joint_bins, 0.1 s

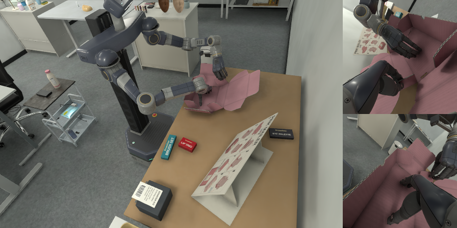R joints 15 75 -84 62 106 -66 -62, 514 42 796, 1 3 -100, -18 98 2, 96, tips 15 -11 123, 21 104 125, 5 104 125, -13 106 121, -28 104 102. L joints 47 62 -62 83 77 -74 -64, 578 196 861, 38 8 -92, -18 98 1, 0, tips 12 -41 123, 19 -53 126, 4 -53 124, -12 -47 122, -28 -49 109. Torso joints 468. Base. Camera 906 -851 1694, -41 55 -72, 87 48 -13

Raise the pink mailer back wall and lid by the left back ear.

128 128 128 128 128 128 128 255 128 129 128 128 128 128 127 128 127 128 128 128 128 128 128 135 122 120 146 109 136 141 0 128 128 128 128 128 128 128 128 128 128 128 128 128 128 128 128 128 128 128
